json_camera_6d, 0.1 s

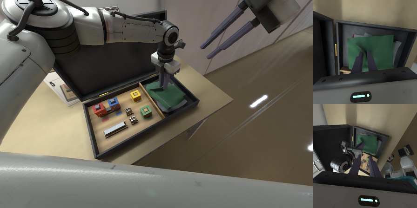R 170 -176 341, -50 37 78, 48 87 -11, 30. L 39 -100 571, 1 53 85, 72 59 -37, 17. Base. Head 6 54. Camera 1266, 0 -58 -81
{"right": {"position": [0.170, -0.176, 0.341], "rotation": [0.723, -0.323, 0.611, 0.481, 0.870, -0.109], "gripper": 0.030}, "left": {"position": [0.039, -0.100, 0.571], "rotation": [0.696, -0.610, 0.380, 0.718, 0.586, -0.375], "gripper": 0.017}, "base": [0.000, 0.000, 0.000], "head": [0.100, 0.950]}

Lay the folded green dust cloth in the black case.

{"right": {"position": [0.170, -0.176, 0.341], "rotation": [0.723, -0.323, 0.611, 0.481, 0.870, -0.109], "gripper": 0.030}, "left": {"position": [0.039, -0.100, 0.570], "rotation": [0.695, -0.610, 0.380, 0.719, 0.586, -0.375], "gripper": 0.010}, "base": [0.000, 0.000, 0.000], "head": [0.100, 0.950]}
